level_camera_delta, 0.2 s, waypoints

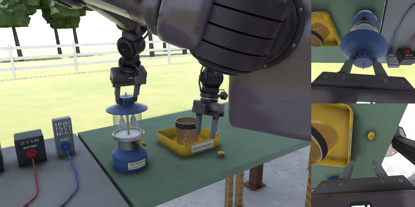R 172 348 883, -12 98 -13, 70 0 -72, 55. L -110 197 857, -18 88 45, -93 0 -37, 53. Base. Camera 452, -1 25 97, 100 4 0

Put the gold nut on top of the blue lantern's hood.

R530519506506485495500 L500501500500500500494 B500500500
